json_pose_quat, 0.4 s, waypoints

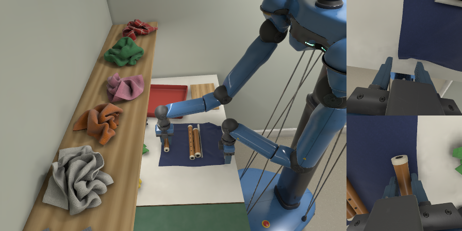R 605 -192 793, 0 0 -100, 99 -14 0, 30. L 314 -14 801, 0 0 -100, -17 -98 0, 50. Base. Camera 630 750 1855, -6 -73 -68, -98 16 -8
{"right": {"position": [0.605, -0.192, 0.793], "rotation": [0.001, -0.755, -0.655, 0.001], "gripper": 0.030}, "left": {"position": [0.314, -0.014, 0.801], "rotation": [0.000, 0.996, -0.087, 0.000], "gripper": 0.050}, "base": [0.000, 0.000, 0.000]}

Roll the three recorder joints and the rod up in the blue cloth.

{"right": {"position": [0.591, -0.190, 0.823], "gripper": 0.024}, "left": {"position": [0.314, -0.015, 0.801]}}
